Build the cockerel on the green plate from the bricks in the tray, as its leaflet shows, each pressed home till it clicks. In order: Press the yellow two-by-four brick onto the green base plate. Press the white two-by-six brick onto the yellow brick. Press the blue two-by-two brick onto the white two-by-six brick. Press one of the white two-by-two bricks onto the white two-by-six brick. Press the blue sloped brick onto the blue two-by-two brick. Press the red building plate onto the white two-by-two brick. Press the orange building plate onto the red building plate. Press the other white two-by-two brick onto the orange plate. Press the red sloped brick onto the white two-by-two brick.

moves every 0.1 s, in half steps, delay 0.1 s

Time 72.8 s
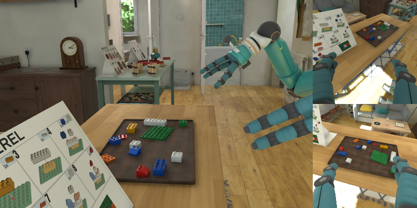C516 R540544488421561496488490599126t500425646i512574647m488574647e631560520 L542536350448558563578502562126t500575645i512426647m488426647e589555263

hold
B504498502
B515492506
B529484512
B541478517
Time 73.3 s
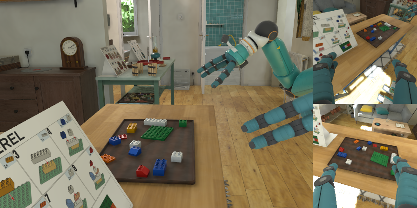C516 R535543488421561496487490599126t500425646i512574647m488574647e627560521 L540536350447557563578503563126t500575645i512426647m488426647e587555263

B546475519
B545476518
B538480516
B525486511
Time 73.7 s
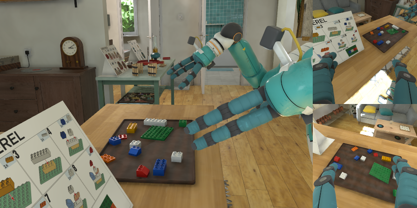C516 R506544490422562491481490598126t500425646i512574647m488574647e595560528 L518536353444558559574502567126t500575645i512426647m488426647e571555268

B510494505
hold
hold
hold
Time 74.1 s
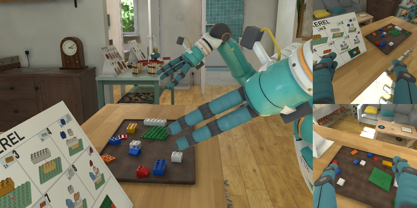C516 R503544490422561490480490598126t500425646i512574647m488574647e590560529 L516536353444558559573502568126t500575645i512426647m488426647e569555269

hold
hold
hold
hold
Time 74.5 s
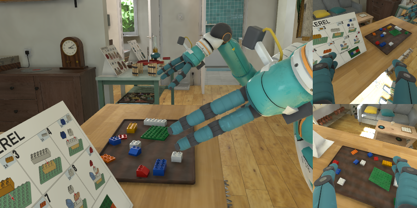C516 R503544490422561490480490598126t500425646i512574647m488574647e591560528 L516536352444558559573502568126t500575645i512426647m488426647e569555269

hold
hold
hold
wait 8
R491506508493504497500t500508500i500492500m500492500
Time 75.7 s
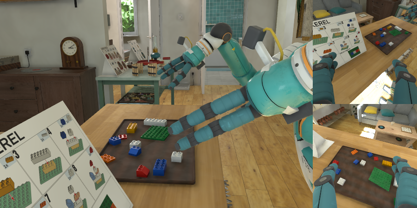C516 R503544490422561490480490598126t500425646i512574647m488574647e591560528 L516536352443558559573502568126t500575645i512426647m488426647e569555269

R481514515485510496500t500512500i500488500m500488500
R469522519478516496500t500511500i500489500m500489500
R459528521472520495500t500508499i500490499m500490499
R453528520469520494500t500507500i500489500m500489500
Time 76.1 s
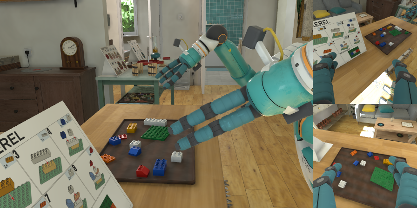C516 R499547492423562489486500599109t500436646i512562647m488562647e590562528 L516536352443558559573502568126t500575645i512426647m488426647e569555269

R450528515468522493500t500506500i500489500m500489500
R447528512468522493500t500506500i500488500m500488500
R448526509469522494500t500507500i500489496m500489496
R447526507471522493500t500508499i500489491m500489491
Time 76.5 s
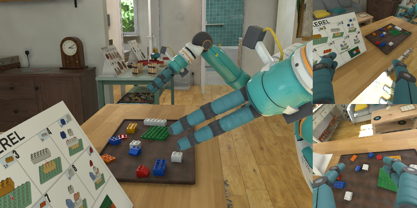C516 R488553496424564486503524597088t500444646i512549647m488549647e585564527 L516536352443558559573502568126t500575645i512426647m488426647e569555269

R447526505471522493500t500508500i500487485m500487485
R447526505470524492500t500509497i500488488m500488488
R447524505472524490500t500509493i500496493m500496493
R449524504477524484500t500509489i500497497m500497497
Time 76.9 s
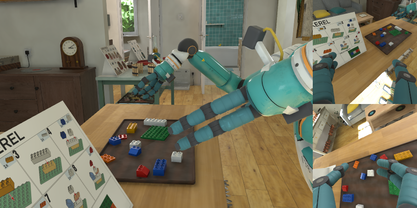C516 R477559497425565485520545587061t500454645i512532633m488532633e578565525 L516536352443558559573502568126t500575645i512426647m488426647e569555269

R452524504480522478500t500512487i500499499m500499499
R453522506481522476500t500510496i500496499m500496499
R454522507483524475500t500498502i500499500m500499500
R456524511486524473500t500498498e440470490
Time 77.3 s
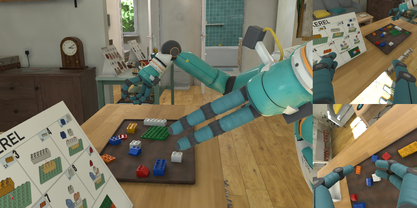C516 R466564498433573485541553574044t500468632i512529630m488529630e566561525 L516536352443558559573502568126t500575645i512426647m488426647e569555269

R460524513487524475500t500501495
R464526518489524474500t500504495
R470526523491526472500t500503499i500497499m500497499
R479526529491526472500t500507499i500493498m500493498
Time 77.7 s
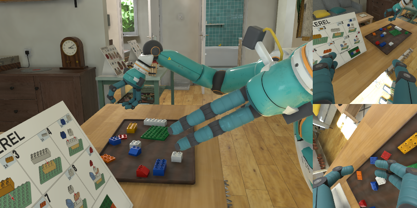C516 R457570501446584488564549559043t500468630i512528630m488528630e554554522 L516536352443558559573502568126t500575645i512426647m488426647e569555269

R487528533492526474500t500501500i500501500m500501500
R494526538495526475500t500499500i500503501m500503501
R503522539496528473500
R510520539496528473500
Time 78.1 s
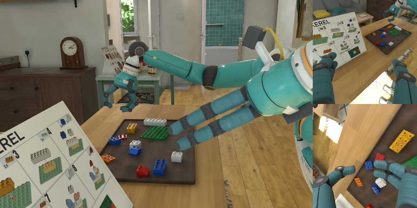C516 R454576508462592492583538542039t500471630i512527630m488527630e546549519 L516536352443558559573502568126t500575645i512426647m488426647e569555269

R514520539497528475500
R517518539500530476500
R520518540500530476500
R522518539501530477500
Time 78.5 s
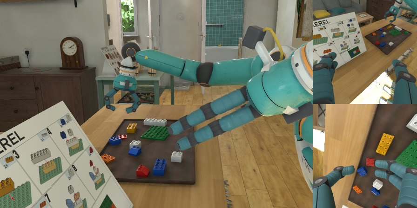C516 R458580517480598496595521522042t500470630i512528630m488528630e541546517 L516536352443558559573502568126t500575645i512426647m488426647e569555269

R524518539502532479500
R527518535502530482500
R523520530501528484500e494490499
R514524520502518489500
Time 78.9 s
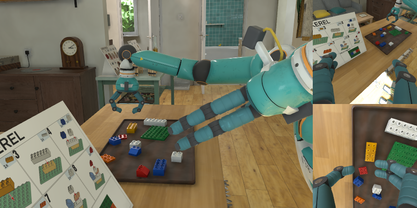C516 R463584525495600499600505499042t500470630i512529630m488528630e538544516 L516536352443558559573502568126t500575645i512426647m488426647e569555269

R507526510501510494500
R502524503
R500516500
hold
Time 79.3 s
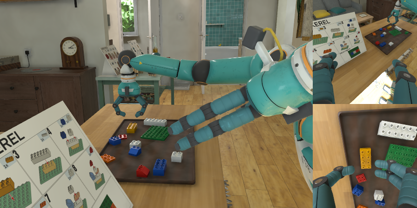C516 R466590528500600500599500489042t500470630i512529630m488528630e538544515 L516536352444558559573502568126t500575645i512426647m488426647e569555269

hold
hold
Re502492503
Re506478508
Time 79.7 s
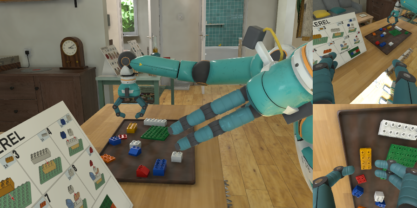C516 R466590528500600500599500489042t500470630i512529630m488528630e538545515 L516536352443558559573502568126t500575645i512426647m488426647e569555269

Re507468510
Re504462509
R500500500500500500500e505464507
Re503468505
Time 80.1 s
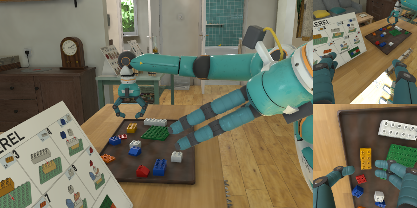C516 R465590528500600500599500490042t500470630i512529630m488528630e539538517 L516536352443558559573502568126t500575645i512426647m488426647e569555269

Re505468504
R503502501e505468504
Re504470502
Re497470499
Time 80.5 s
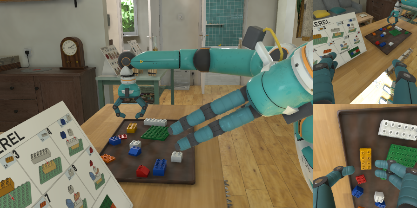C516 R466591528500600500599500490042t500470630i512529630m488528630e540532518 L516536352443558559573502568126t500575645i512426647m488426647e570555269

Re499474498
Re499476498
Re496476498
Re496480498
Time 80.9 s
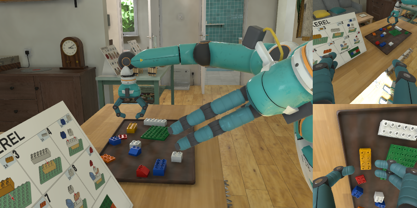C516 R466591528500600500599500490042t500470630i512529630m488528630e539526518 L516536352444558559573502568126t500575645i512426647m488426647e570554269

Re496480498
Re494480495
Re496486498
hold
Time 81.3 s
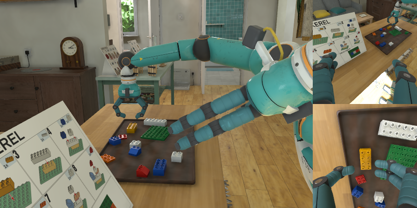C516 R465590528500600500599500490042t500470630i512529630m488528630e539522517 L516536352443558559573503568126t500575645i512426647m488426647e569555269

hold
hold
hold
R500518500
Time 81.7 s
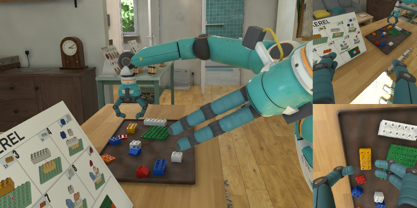C516 R466590528500600500599500490042t500470630i512529630m488528630e539521517 L516536352444558559573502568126t500575645i512426647m488426647e570555269

R502532499
R503528501
R503516501
R503526501
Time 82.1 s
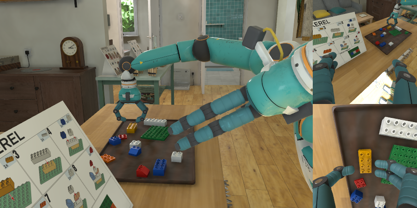C516 R466595528500600500599500490042t500470630i512529630m488528630e538522517 L516536353444558559573502568126t500575645i512426647m488426647e570555269

R502540499
R500534500500502500500
R501518502
R500506500500500500500
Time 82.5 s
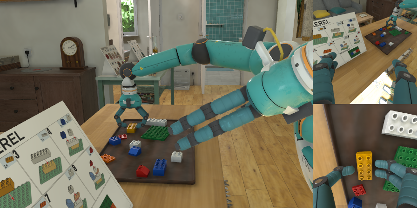C516 R466601528500600500599500489042t500470630i512529630m488529630e538525516 L516536352444558559573502568126t500575645i512426647m488426647e570555269

hold
hold
hold
Rt500507500i500495500m500495500
hold
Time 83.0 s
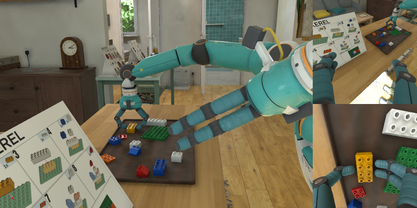C516 R466602528500600500599500489041t500470630i512528630m488528630e538525516 L516536352443558559573502568126t500575645i512426647m488426647e570555269

Ri500495500m500495500
Ri500495500m500495500
Ri500495500m500495500
Rt500497499i500499500m500499500
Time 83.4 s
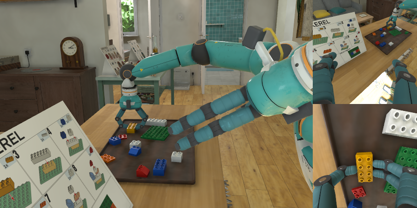C516 R466602528500600500599500489029t500476630i512523631m488523631e538525516 L516536352443558559573502568126t500575645i512426647m488426647e570555269

Rt500503497i500497498m500497498
Rt500509495i500493497m500493497
Rt500513494i500491496m500491496
hold
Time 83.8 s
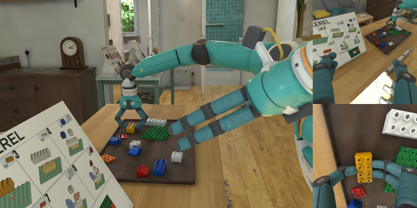C516 R466602528500600500599500489027t500477628i512521630m488521630e538525516 L516536352443558559573502568126t500575645i512426647m488426647e570555269

R500494500t500513495i500489496m500489496
R502482499
R515474494500504500500t500513494
R539474486500510500500
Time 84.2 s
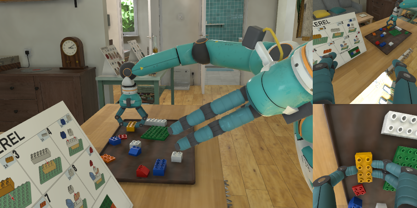C516 R466600528500600500599500489026t500477629i512520630m488520630e538525517 L516536352444558559573502568126t500575645i512426647m488426647e570555269

R563480476500514500500
R579484467500518500500
R585488465499518498500
R582492468499518498500
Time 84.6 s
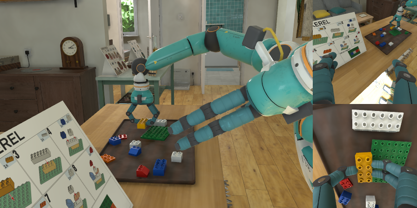C516 R483595521500600501597501476026t500477629i512520630m488520630e553511523 L516536352444558559573502568126t500575645i512426647m488426647e570555269

R567500473499516498500
R544508482497510499500
R522512490497506499500
R508512497
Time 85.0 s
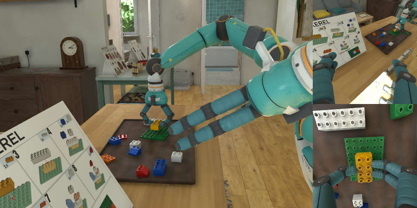C516 R493596517500600500595500468026t500477629i512520630m488520630e559504523 L516536352444558559573502568126t500575645i512426647m488426647e570555269

R501508502
hold
R500500500
hold
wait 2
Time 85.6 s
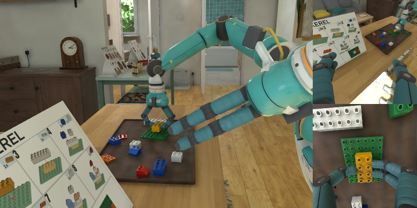C516 R493597517500600500595500468026t500477629i512520630m488520630e559505523 L516536352443558559573502568126t500575645i512426647m488426647e570555269

R497506499
R496512498500498500500
R497512499
R498508501
R500504500
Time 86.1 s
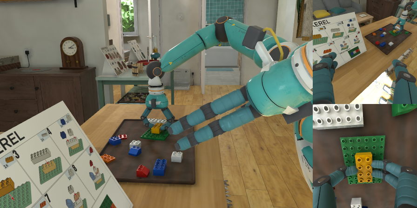C516 R493599517500600500595500469026t500477629i512520630m488520630e558506523 L516536352443558559573502568126t500575645i512426647m488426647e570555269

R500504500
hold
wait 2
R500508500
R500514500
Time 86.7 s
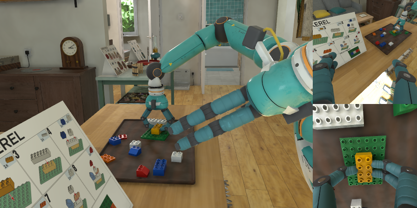C516 R493600517500600500595500469026t500477629i512520630m488520630e558506523 L516536352443558559573502568126t500575645i512426647m488426647e570555269

R502522499
R502530499
R503534498
R503534498
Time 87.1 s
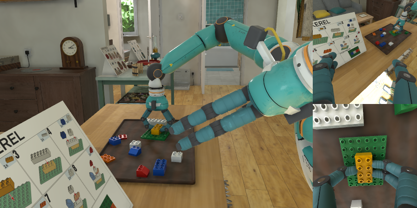C516 R492601517499600500595501468026t500477628i512520629m488520629e557507524 L517536352443558559573502568126t500575645i512426647m488426647e570555269

R503534498
R503530498
R503518501
R502508499
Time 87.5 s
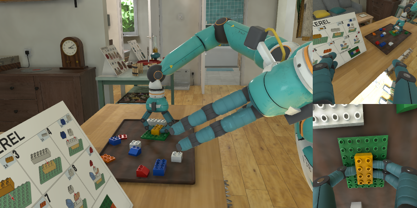C516 R492602517499600500595501468026t500477627i512520628m488520628e557507524 L517536352443558559573502568126t500575645i512426647m488426647e570555269

R500498500
R500492500
R500492500
Ri500488495m500488495
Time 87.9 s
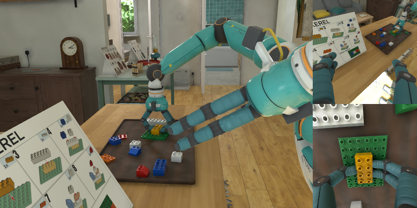C516 R492601517500600500595500469026t500477628i512520630m488520630e558507523 L516536353444558559573502568126t500575645i512426647m488426647e570555269

hold
hold
R500504500t500510495i500491496m500491496
R500508500t500504499i500497499m500497499
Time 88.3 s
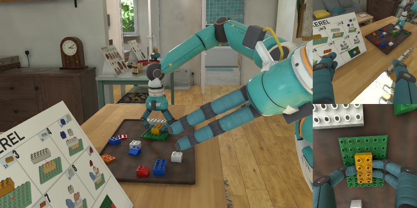C516 R492601517500600500595500469026t500477629i512520630m488520630e558506523 L516536352443558559573502568126t500575645i512426647m488426647e570554269

Rt500499500i500501500m500501500
R500500500t500498500i500502500m500502500
Rt500497500i500503500m500503500
R500496500t500496500i500504500m500504500
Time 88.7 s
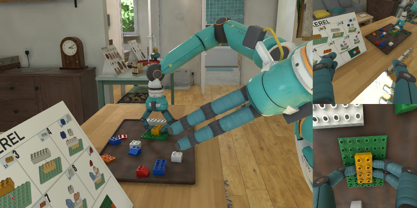C516 R492601517500600500595500469030t500475629i512522630m488522630e557507523 L516536352443558559573502568126t500575645i512426647m488426647e570555269

R499480503500498500500t500494500i500506500m500506500
R499462506500494500500t500496500
R498460511500486500500
R497468517500476500500
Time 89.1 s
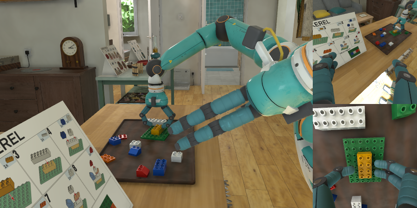C516 R492596518500600500596500472041t500470629i512528630m488528630e559505523 L516536352443558559573502568126t500575645i512426647m488426647e570555269

R497476524500466500500t500500501i500501500m500501500
R498480526500462500500
R497484527500462500500
R497488527500462500500
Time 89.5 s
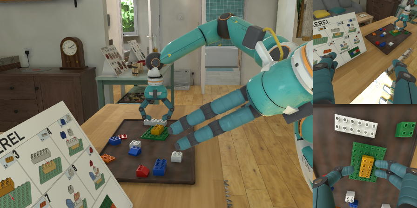C516 R492591523500600500600500496042t500469630i512529630m488529630e560503523 L516536352443558559573502568126t500575645i512426647m488426647e570555269

R497490527500462500500
R497492527500462500500
R497494527500462500500
R497496527499462498500
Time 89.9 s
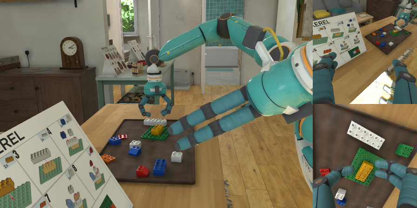C516 R491589528500600500597500525042t500470630i512529630m488529630e561503523 L516536352443558559573502568126t500575645i512426647m488426647e570555269

R497496527499462498500
R497498527500462500500
R497500527500462500500
R497500527500462500500
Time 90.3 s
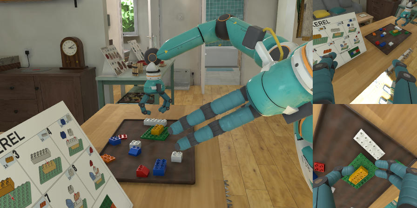C516 R490588535500600500584500554042t500470630i512529630m488529630e559504523 L516536352443558559573502568126t500575645i512426647m488426647e570555269

R497502527500462500500
R498506528500462500500
R497512527500462500500
R498514526500464500500
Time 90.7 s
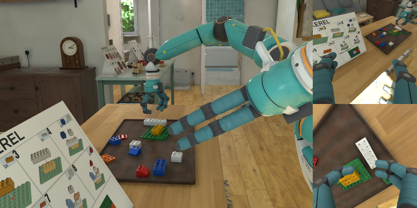C516 R490589540500600500568500573042t500470630i512529630m488529630e558506523 L516536352443558559573502568126t500575645i512426647m488426647e570555269

R499520520500472500500
R497524514500480500500
R499522506
R499514503
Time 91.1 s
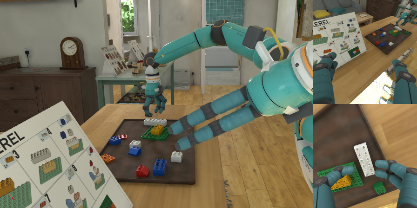C516 R489593544501600500553500585042t500470630i512529630m488529630e556509523 L516536352443558559573502568126t500575645i512426647m488426647e570555269

hold
R500502500
hold
R500500500500498500500
hold
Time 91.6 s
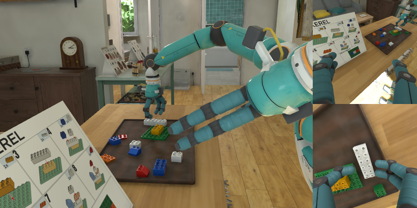C516 R489595544500600500553500585042t500470630i512529630m488529630e556509524 L516536352443558559573502568126t500575645i512426647m488426647e570555269

hold
R500516500
R500530500
R500520500500498500500
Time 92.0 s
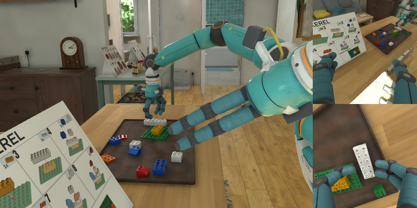C516 R489596544500600500552500585042t500470630i512529630m488529630e555510524 L516536352443558559573502568126t500575645i512426647m488426647e570555269

R498498501501496502500
R498490501500488500500
R497496499500482500500
R497514499500486500500
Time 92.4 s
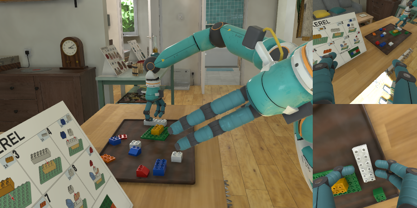C516 R489597544500600500549500587042t500470630i512529630m488529630e555511524 L516536352443558559573502568126t500575645i512426647m488426647e570555269

R498526501
R500524500
R500514500
hold
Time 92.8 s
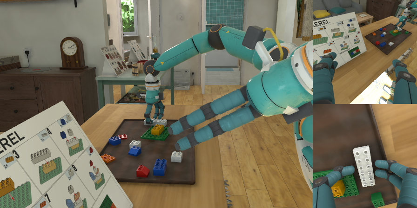C516 R489602544500600500543500590042t500470630i512529630m488529630e554513524 L516536353444558559573502568126t500575645i512426647m488426647e570555269

hold
hold
Rt500506500i500495500m500495500
hold
Ri500495500m500495500
